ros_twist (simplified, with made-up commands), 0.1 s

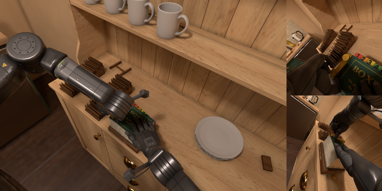R 393 -148 65, 18 21 -96, 59 76 27, 29, tips 56 104 74, 27 143 97, 5 153 102, -18 145 97, -40 123 85. L 433 5 107, 1 -1 -100, -46 -89 0, 19, tips 17 -23 106, 17 -70 108, 6 -44 74, -10 -40 66, -21 -39 59. Base. Camera 120 -297 726, 57 31 -76, 51 -86 3

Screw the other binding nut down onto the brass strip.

right_twist: {linear: {x: 0.000, y: 0.000, z: 0.000}, angular: {x: 0.00, y: 0.00, z: 0.00}}
right_gripper: {position: 0.014}
right_thumb: {thumb_x: 0.000, thumb_y: 0.000, thumb_z: 0.000}
right_index: {index_x: 0.000, index_y: 0.000, index_z: 0.000}
right_middle: {middle_x: 0.000, middle_y: 0.000, middle_z: 0.000}
right_ring: {ring_x: 0.000, ring_y: 0.000, ring_z: 0.000}
right_little: {little_x: 0.000, little_y: 0.000, little_z: 0.000}
left_twist: {linear: {x: -0.007, y: 0.000, z: 0.002}, angular: {x: 0.04, y: 0.01, z: 0.88}}
left_gripper: {position: 0.013}
left_thumb: {thumb_x: 0.000, thumb_y: 0.000, thumb_z: 0.000}
left_index: {index_x: 0.000, index_y: 0.000, index_z: 0.000}
left_middle: {middle_x: 0.000, middle_y: 0.000, middle_z: 0.000}
left_ring: {ring_x: 0.000, ring_y: 0.000, ring_z: 0.000}
left_little: {little_x: 0.000, little_y: 0.000, little_z: 0.000}
cmd_vel: {linear: {x: 0.000, y: 0.000}, angular: {z: 0.00}}
